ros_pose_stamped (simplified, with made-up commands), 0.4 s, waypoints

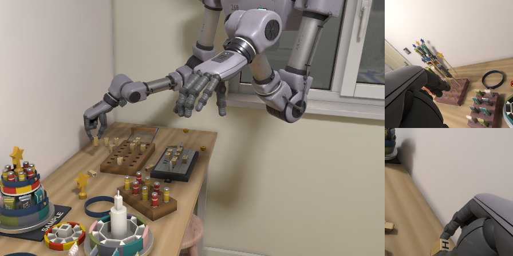R 439 -406 112, 5 0 -100, 96 -29 5, 3, tips 13 33 124, 21 58 126, 5 44 68, -11 40 59, -27 38 54. L 440 259 394, 17 0 -99, -99 0 -17, 96, tips 15 12 123, 26 -105 124, 5 -106 125, -16 -106 122, -40 -102 103. Base. Camera 905 868 620, -55 -76 -33, -82 57 5
right_pose: {position: {x: 0.4389, y: -0.4056, z: 0.1117}, orientation: {x: 0.803, y: 0.596, z: 0.020, w: 0.016}}
right_gripper: {position: 0.0030}
right_thumb: {thumb_x: 0.0135, thumb_y: 0.0331, thumb_z: 0.1240}
right_index: {index_x: 0.0214, index_y: 0.0583, index_z: 0.1257}
right_middle: {middle_x: 0.0050, middle_y: 0.0437, middle_z: 0.0678}
right_ring: {ring_x: -0.0115, ring_y: 0.0402, ring_z: 0.0594}
right_little: {little_x: -0.0272, little_y: 0.0377, little_z: 0.0544}
left_pose: {position: {x: 0.4401, y: 0.2595, z: 0.3942}, orientation: {x: -0.705, y: 0.704, z: -0.061, w: 0.060}}
left_gripper: {position: 0.0960}
left_thumb: {thumb_x: 0.0150, thumb_y: 0.0120, thumb_z: 0.1231}
left_index: {index_x: 0.0259, index_y: -0.1054, index_z: 0.1244}
left_middle: {middle_x: 0.0050, middle_y: -0.1062, middle_z: 0.1253}
left_ring: {ring_x: -0.0161, ring_y: -0.1063, ring_z: 0.1217}
left_little: {little_x: -0.0397, little_y: -0.1020, little_z: 0.1032}
base: {forward: 0.0000, left: 0.0000, turn_left: 0.000}

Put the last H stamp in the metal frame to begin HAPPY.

right_pose: {position: {x: 0.3656, y: -0.3418, z: 0.1164}, orientation: {x: 0.733, y: 0.680, z: 0.019, w: 0.013}}
right_gripper: {position: 0.0000}
right_thumb: {thumb_x: 0.0167, thumb_y: 0.0474, thumb_z: 0.1196}
right_index: {index_x: 0.0205, index_y: 0.0451, index_z: 0.1199}
right_middle: {middle_x: 0.0050, middle_y: 0.0437, middle_z: 0.0631}
right_ring: {ring_x: -0.0116, ring_y: 0.0420, ring_z: 0.0558}
right_little: {little_x: -0.0273, little_y: 0.0394, little_z: 0.0512}
left_pose: {position: {x: 0.4394, y: 0.2601, z: 0.3941}, orientation: {x: -0.705, y: 0.704, z: -0.060, w: 0.060}}
base: {forward: 0.0000, left: 0.0002, turn_left: 0.000}
